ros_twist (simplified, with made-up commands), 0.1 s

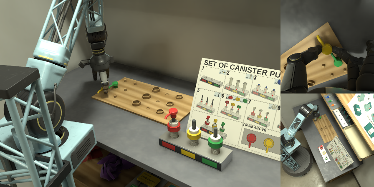R 664 115 898, 0 -1 -100, 81 59 -1, 25, tips 0 -26 175, 30 113 166, 0 22 177, -30 112 168. Camera -602 -660 1637, 80 37 -48, 37 -92 -10

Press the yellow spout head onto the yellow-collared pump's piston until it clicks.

twist: {linear: {x: -0.051, y: -0.092, z: 0.146}, angular: {x: 0.00, y: 0.00, z: 0.00}}
gripper: {position: 0.010}
thumb: {thumb_x: 0.000, thumb_y: 0.000, thumb_z: 0.000}
index: {index_x: 0.000, index_y: -0.023, index_z: 0.017}
middle: {middle_x: 0.000, middle_y: 0.000, middle_z: 0.000}
ring: {ring_x: 0.000, ring_y: 0.000, ring_z: 0.000}
